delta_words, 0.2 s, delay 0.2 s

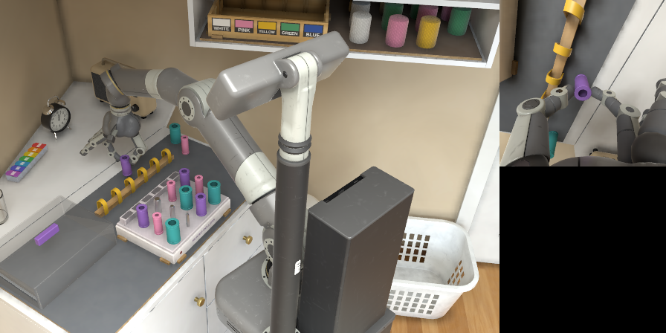R -384 1102 1424, -6 100 1, -97 -6 22, 27, tips 0 -27 176, 30 124 157, 0 24 178, -30 125 157. Base. Camera 1986, 1 62 78, 100 -1 0

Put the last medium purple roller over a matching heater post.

R right 36 up 61 near 50 cw 2 close 17t500510497i500487509m500484494r500487510 B500500500
